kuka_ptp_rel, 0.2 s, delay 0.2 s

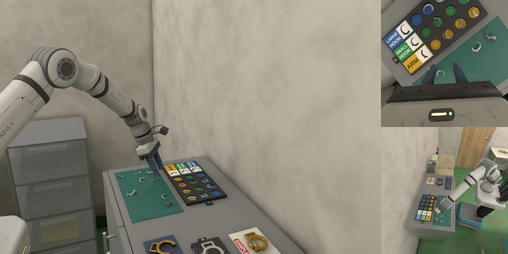R joints -49 48 82 -28 45 -88, 552 449 52, 34 -11 -93, -39 -92 -3, 43. Torso joints 565. Base. Camera 449 -590 599, 20 92 -34, 98 -20 2

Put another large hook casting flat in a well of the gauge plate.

PTP_REL {A1 -1.25, A2 0.07, A3 1.70, A4 -0.76, A5 -1.68, A6 1.76}
